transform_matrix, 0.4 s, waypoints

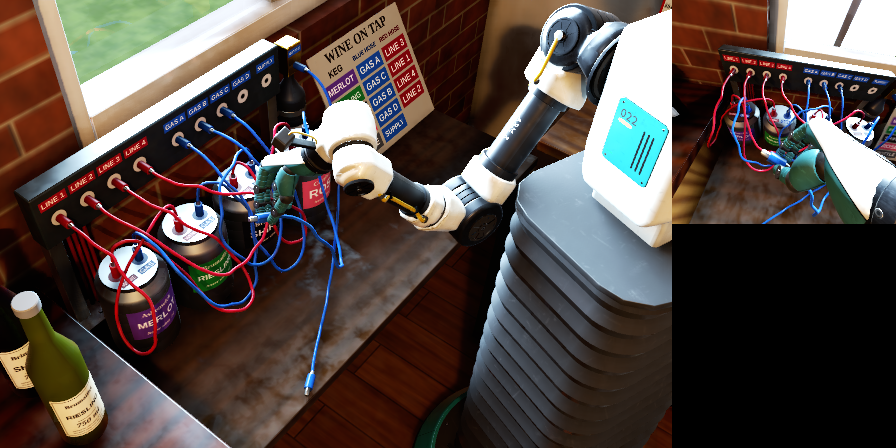R 499 -311 338, 42 17 -89, 13 -98 -13, 9, tips 15 35 124, 21 60 126, 4 59 125, -13 55 122, -28 55 109. Base. Camera 826 472 1187, -35 -60 -72, -87 50 1
matrix: 0.898 0.130 0.421 0.499 0.063 -0.984 0.169 -0.311 0.436 -0.126 -0.891 0.338; gripper: 0.009; thumb: 0.015 0.035 0.124; index: 0.021 0.060 0.126; middle: 0.004 0.059 0.125; ring: -0.013 0.055 0.122; little: -0.028 0.055 0.109
base: 0.000 0.000 0.000

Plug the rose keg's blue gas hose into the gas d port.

matrix: 0.898 0.129 0.421 0.498 0.063 -0.984 0.168 -0.311 0.436 -0.124 -0.892 0.338; gripper: 0.000; thumb: 0.018 0.062 0.112; index: 0.020 0.042 0.119; middle: 0.005 0.052 0.122; ring: -0.012 0.051 0.120
base: -0.011 -0.031 -0.142
